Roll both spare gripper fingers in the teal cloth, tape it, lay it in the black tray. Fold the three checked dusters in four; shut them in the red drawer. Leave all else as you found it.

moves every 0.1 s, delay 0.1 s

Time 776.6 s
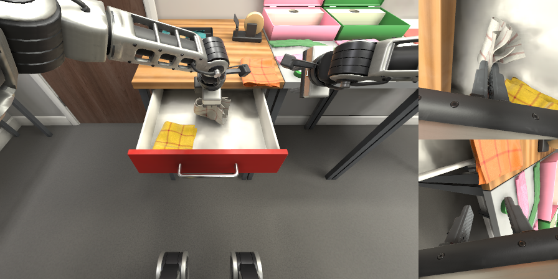C552 R562579369499567574499426567051e610515282 L500598367500590543501543410004e444520309 E500552

L500506490498500500500
L500507490497500500500
L500507489497500500500
L501508488497500500500
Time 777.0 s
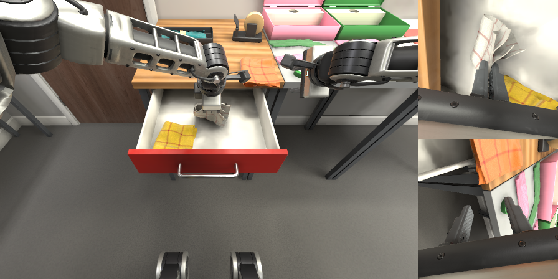C552 R562579369499567574499426567051e610515282 L500601362500592540501540408004e443520309 E500552

L501509489497500500500
L500509489496500500500
L500509489496500500500
L500509489496500500500
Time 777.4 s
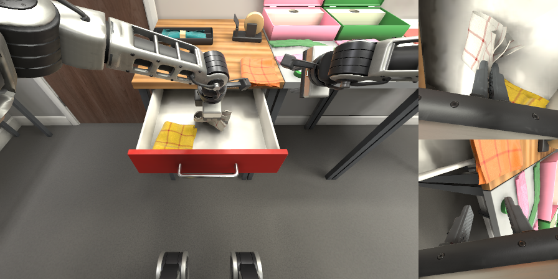C552 R562579369499567574499426567051e610515282 L500605357500593536501536407004e442522309 E500552

L500509490496500500500
L500509491495500500500
L500509491495500500500
L500510491495500500500
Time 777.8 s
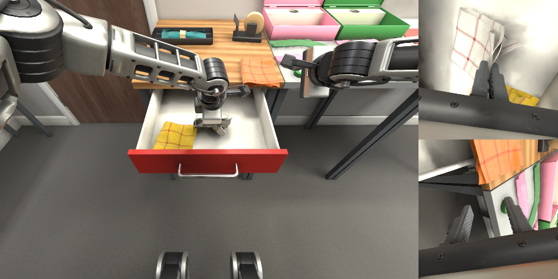C552 R562579369499567574499426567051e610515282 L500608353500596530501530404004e442524309 E500552

L500510491495500500500
L501508492495500500500
L501507492495500500500
L500508492495500500500
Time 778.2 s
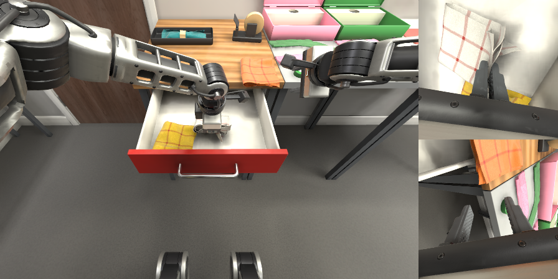C552 R562579369499567574499426567051e610515282 L501613349500598522501522402004e443527309 E500552

L500508492495500500500
L500507493494500500500
L500506493494500500500
L500504495
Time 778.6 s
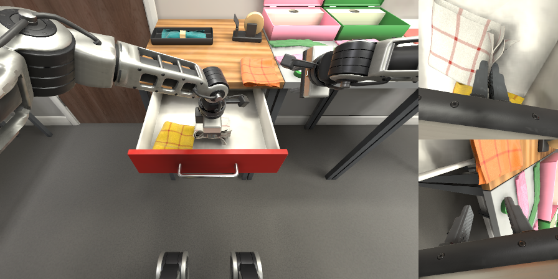C552 R562579369499567574499426567051e610515282 L501616346500599515501515401004e443529309 E500552

hold
hold
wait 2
L500500499499500500540
L500499497498500500540
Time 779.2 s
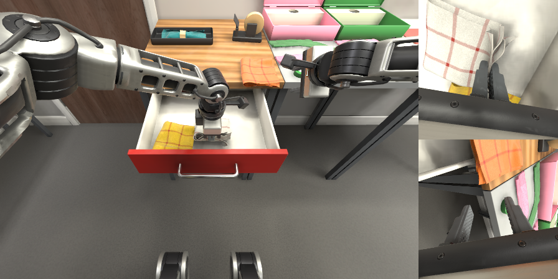C552 R562579369499567574499426567051e610515282 L501617345500599512501512401004e443530309 E500552

L500499496498500499540
L500499496498500499519
L499499496498500500500
L499498496498500500500
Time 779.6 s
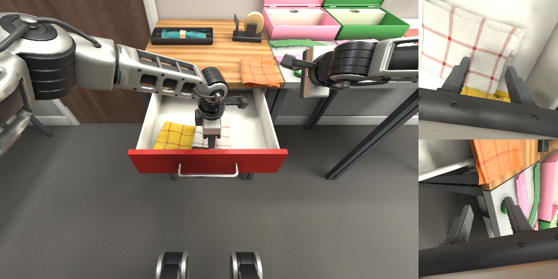C552 R562579369499567574499426567051e610515282 L501616343501600509501509400056e442530309 E500552

L500497497498500500500
L500497497
L500498496499500500500
L500498496498500500500
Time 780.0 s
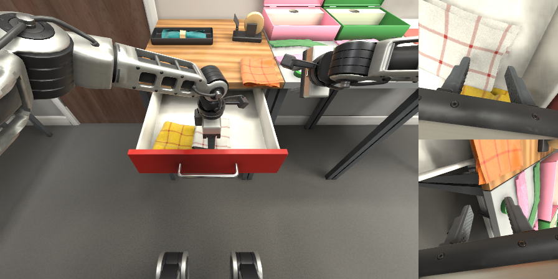C552 R562579369499567574499426567051e610515282 L500615342500600507501507400056e442530309 E500552

hold
hold
hold
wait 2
L500500499
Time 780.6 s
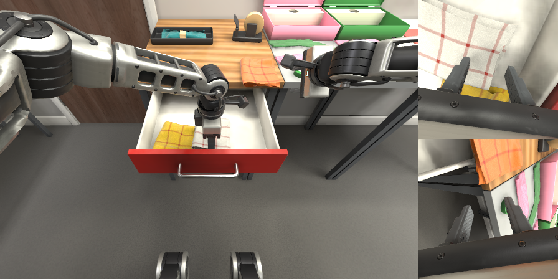C552 R562579369499567574499426567051e610515282 L500615341500600505501505400056e441530309 E500552

hold
L500500500
hold
hold
L500490500
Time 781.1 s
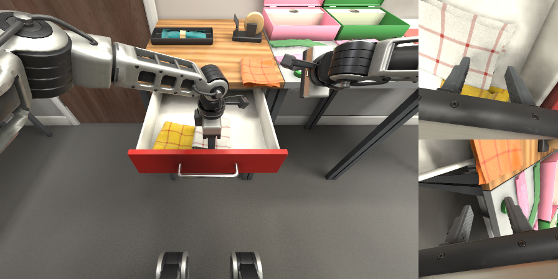C552 R562579369499567574499426567051e610515282 L500615340500600505501505400056e441530309 E500552

L499479501
L498474502
L498476502501500501500
L497475504502500501500
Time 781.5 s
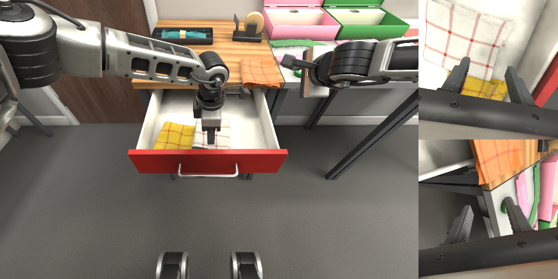C552 R562579369499567574499426567051e610515282 L500606341500600505501505400056e440526309 E500552

L496474506502500500500
L495473508503500500500e495481498
L495475508503500500500
L496484505502500500500
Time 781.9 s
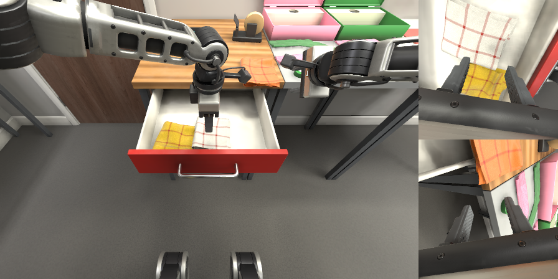C552 R562579369499567574499426567051e610515282 L498595344500600510501510400056e437518308 E500552

hold
hold
hold
R494500501501500500505 L487494498502500500514
R488501502 L474487497504500500500
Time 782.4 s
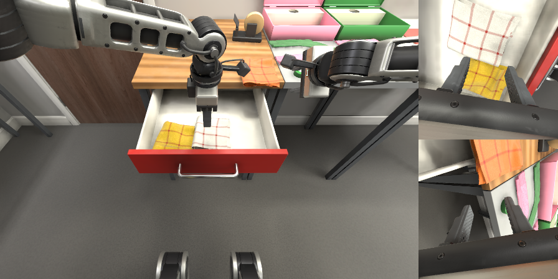C552 R562580369499567574499426567051e610515282 L497592345500599511501511401056e436516308 E500552

R485501502501500500500 L467483497505500500500
R486501503502500500500 L468484497504500500500
R486502503 L468484496504500500500
R486502503501500499500e490500510 L466485496504500501500
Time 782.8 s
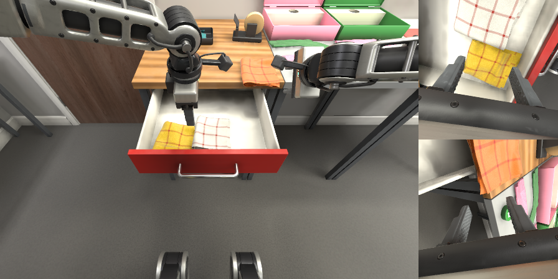C552 R556580370499565576499424565056e608516286 L485586343500598517501517402070e423510304 E500552

R486501503502500500500e489499510 L465486494505500501500
R486502503503500500500 L464487492506500500500
R486502502 L463488491506500500500
R486502502502500500500 L462489490505500500500e466493474
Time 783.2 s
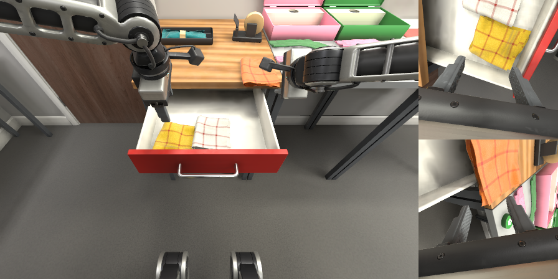C552 R550581372499563578499422563056e603517290 L470580341500597525501525403070e408506296 E500552

R487502503502500500500 L463490490505500500500
R488503504503500500500 L464490490506499501500
R490504504 L466491489506499501500
R494506504502500500500 L468492489506500500500
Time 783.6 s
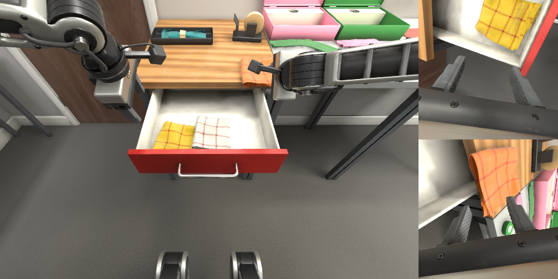C552 R544582373500560580499420560056e599518293 L454575336500594534501534406070e393504284 E500552

R496505506503500500500 L470494489505500500500
R497505505 L473495489505500501500
R498503503 L484497493
R499501501501500500500
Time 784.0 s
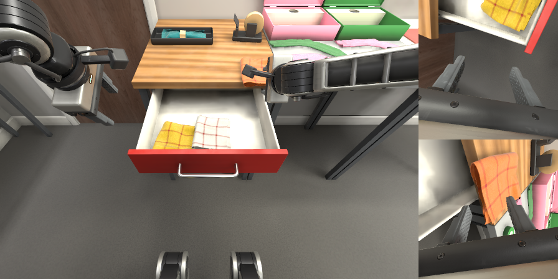C552 R542584375500558581499419558056e597521295 L441572331500591542501542409070e381508271 E500552

L500500500500500500500
hold
L500500500
hold
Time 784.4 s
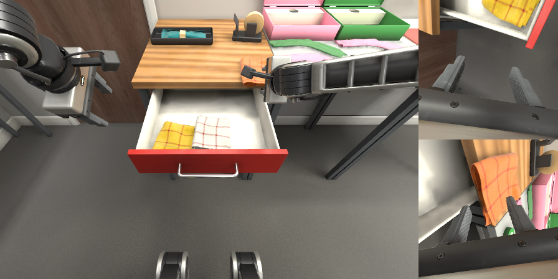C552 R542584375500557582499418557056e597522295 L439572331500590543501543410070e380509269 E500552

R501501502
R501502504
R500503505
R499504505
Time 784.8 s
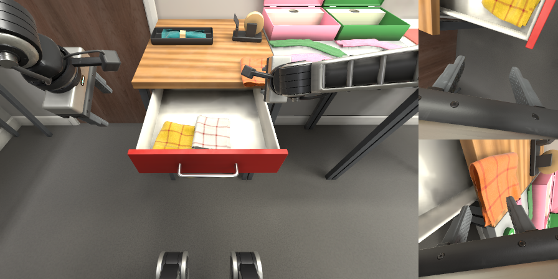C552 R542585376500557582499418557056e597522296 L439572331500590543501543410070e380509269 E500552

R500503505501500501500
R500503505
R500503505
R500504504
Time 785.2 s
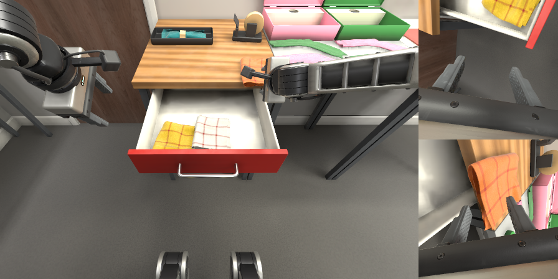C552 R542586379499557582500418557056e596523296 L439572331500590543501543410070e380509269 E500552

R500504504501500500500
R500503505
R500502505
R500503505
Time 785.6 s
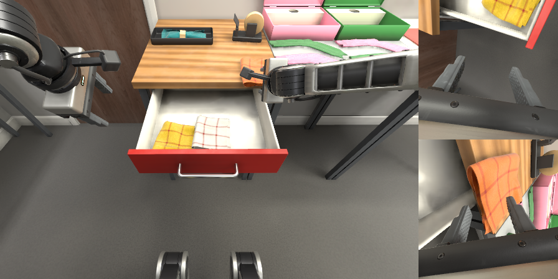C552 R542588381499556583500417556056e595525297 L439572331500590543501543410070e380509269 E500552

R500504505
R500503505
R500503504
R500503504
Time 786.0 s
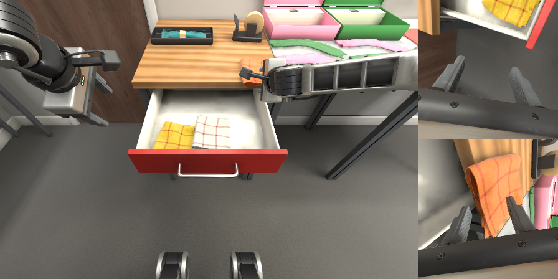C552 R542589383499556583500417556056e594526298 L439572331500590543501543410070e380509269 E500552

R500502504
hold
hold
hold
R500500500500500500492
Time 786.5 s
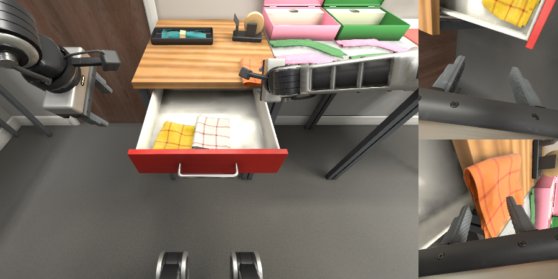C552 R542590384499556583500417556056e593526298 L439572331500590543501543410070e380509269 E500552

hold
R500500500500500500492
hold
R500500500500500500492
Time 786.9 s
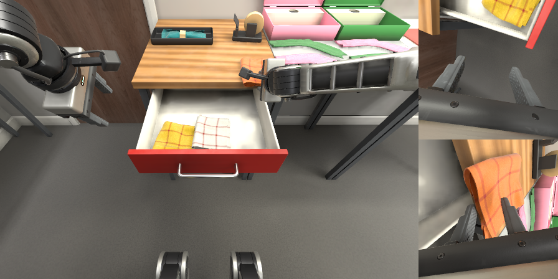C552 R542590384499556583500417556040e593526298 L439572331500590543501543410070e380509269 E500552

hold
R500500500500500500492
hold
R500500500500500500492
